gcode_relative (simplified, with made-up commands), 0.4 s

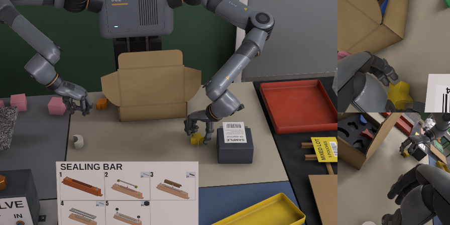R 420 -225 146, 0 0 -100, 7 100 0, 28, tips 17 24 124, 25 69 125, 6 69 125, -13 40 67. L 467 199 30, 12 -17 -98, 79 61 -1, 56, tips 16 -11 123, 27 -83 125, 6 -83 124, -13 -40 67. Base. Camera 1887 3 1256, -79 5 -61, 8 100 -2

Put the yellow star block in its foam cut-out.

T1 G91 G1 X0.0 Y0.0 Z0.0 A0.0 B0.0 C0.0 S28.2
T2 G91 G1 X0.0 Y0.0 Z0.0 A0.0 B0.0 C0.0 S30.0
T2 M100 (thumb) 0.0 -14.4 0.0
T2 M100 (index) -0.8 14.1 0.0
T2 M100 (middle) 0.0 14.0 0.0
